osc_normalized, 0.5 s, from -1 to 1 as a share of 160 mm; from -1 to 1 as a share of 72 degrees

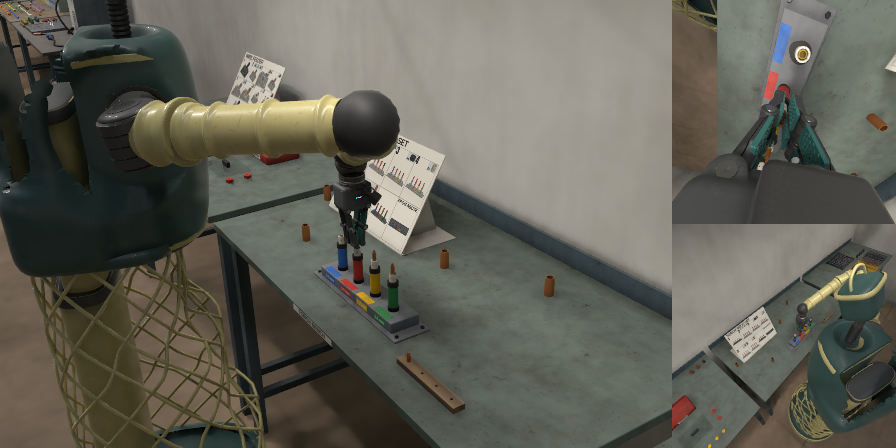R 532 -95 156, 0 0 -100, 94 34 0, 8. Base. Camera 253 -1682 957, 13 89 -43, 98 -17 -5

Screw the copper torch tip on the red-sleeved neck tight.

[-0.002, -0.001, -0.004, 0.002, 0.002, 0.002, 0.60, 0.000, 0.000, 0.000]
